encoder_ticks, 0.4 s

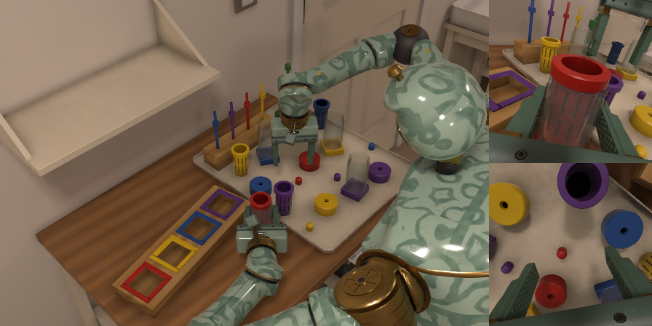R joints 115 37 -110 102 -108 91 -96, 506 -174 110, 0 1 -100, 76 65 1, 76. L joints 71 43 -101 120 -35 -36 -65, 477 -1 84, 59 -79 -13, -80 -60 0, 54. Torso joints 265. Base. Camera -66 707 1017, 48 -58 -66, -79 -61 -4
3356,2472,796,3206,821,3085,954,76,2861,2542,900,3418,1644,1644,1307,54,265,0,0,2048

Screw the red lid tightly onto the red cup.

3329,2584,755,3171,798,3050,896,76,2861,2541,900,3416,1644,1644,1307,44,265,0,0,2048
